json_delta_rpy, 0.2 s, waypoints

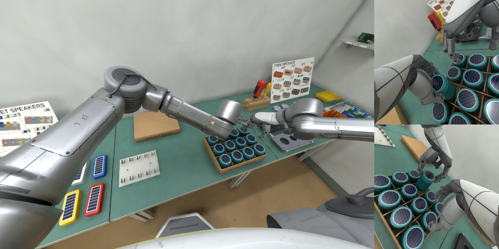R 480 -398 152, 0 0 -100, 83 56 0, 68, tips 12 9 134, 26 93 136, 7 93 136, -11 43 71. L 528 -277 147, 0 0 -100, -87 49 0, 50, tips 13 -18 134, 26 -84 136, 6 -84 135, -11 -46 60. Base. Camera 133 -15 651, 66 -9 -74, -14 -99 0

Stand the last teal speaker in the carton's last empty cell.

{"right": {"position": {"x": 0.0, "y": 0.0, "z": 0.1}, "grip": 0.66, "thumb": {"thumb_x": 0.0, "thumb_y": -0.1, "thumb_z": 0.0}, "index": {"index_x": 0.0, "index_y": 0.2, "index_z": 0.0}, "middle": {"middle_x": 0.0, "middle_y": 0.2, "middle_z": 0.0}, "ring": {"ring_x": 0.0, "ring_y": 0.0, "ring_z": 0.1}}, "left": {"position": {"x": 0.2, "y": 0.1, "z": -8.1}, "grip": 0.34, "thumb": {"thumb_x": -1.0, "thumb_y": -17.0, "thumb_z": -3.0}, "index": {"index_x": -1.1, "index_y": 9.4, "index_z": -1.2}, "middle": {"middle_x": 0.0, "middle_y": 9.3, "middle_z": -2.0}, "ring": {"ring_x": 0.0, "ring_y": 0.2, "ring_z": 0.3}}}
